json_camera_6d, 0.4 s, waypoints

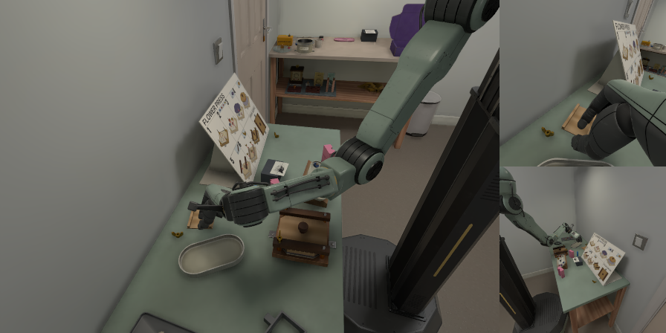R -132 148 769, -45 68 57, -7 -67 74, 4, tips 19 39 149, 21 73 150, 8 53 89, -13 48 79. Base. Camera 677, -4 -78 -62
{"arm": {"position": [-0.132, 0.148, 0.769], "rotation": [-0.891, -0.297, -0.344, -0.066, -0.665, 0.744], "gripper": 0.004, "thumb": [0.019, 0.039, 0.149], "index": [0.021, 0.073, 0.150], "middle": [0.008, 0.053, 0.089], "ring": [-0.013, 0.048, 0.079]}, "base": [0.000, 0.000, 0.000]}

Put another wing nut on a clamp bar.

{"arm": {"position": [-0.186, 0.171, 0.799], "rotation": [-0.863, -0.433, -0.260, 0.107, -0.660, 0.743], "gripper": 0.004, "thumb": [0.019, 0.040, 0.149], "index": [0.021, 0.073, 0.150], "middle": [0.008, 0.053, 0.088], "ring": [-0.013, 0.048, 0.079]}, "base": [0.000, 0.000, 0.000]}
